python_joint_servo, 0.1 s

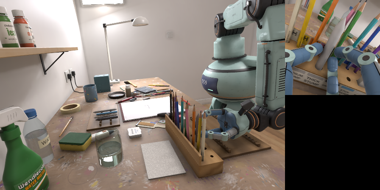R joints -68 77 100 68 -94 87, 364 398 74, 100 0 -2, 0 -100 0, 18, tips 0 -27 147, 10 6 147, -10 6 146. Torso joints 305. Base. Camera 592 783 328, -16 -94 -30, -98 19 -7
arm.servo_j([-1.193, 1.353, 1.743, 1.187, -1.632, 1.527])
arm.gripper.move(0.018)
arm.move_thumb(0.000, -0.027, 0.147)
arm.move_index(0.010, 0.006, 0.147)
arm.move_middle(-0.010, 0.006, 0.146)
torso.move(0.305)
base.move(0.000, 0.000, 0.000)

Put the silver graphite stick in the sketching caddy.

arm.servo_j([-1.238, 1.343, 1.779, 1.233, -1.634, 1.548])
arm.move_index(0.011, 0.006, 0.147)
arm.move_middle(-0.010, 0.006, 0.147)
